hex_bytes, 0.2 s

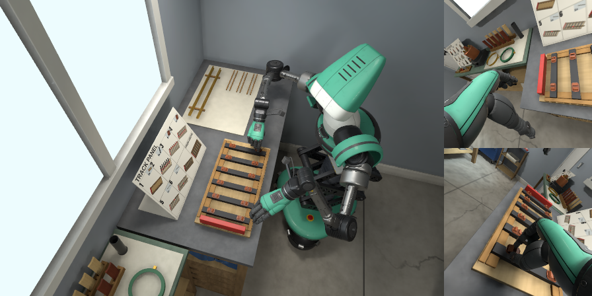R 181 1178 890, 3 99 -16, -28 -14 -95, 3, tips 16 34 124, 16 59 126, 6 44 66, -10 42 58, -22 41 53. L 166 1020 481, -1 100 1, 95 1 30, 96, tips 15 12 123, 21 -106 124, 4 -106 125, -13 -107 122, -28 -104 102. Base. Camera 2046, 0 80 60, 100 0 0

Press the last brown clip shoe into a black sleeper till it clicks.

7F6800859800800800FFF800800800800800800800800800800800800800800800800800800800800800000800800800800800800800800800800800800800800800800800800
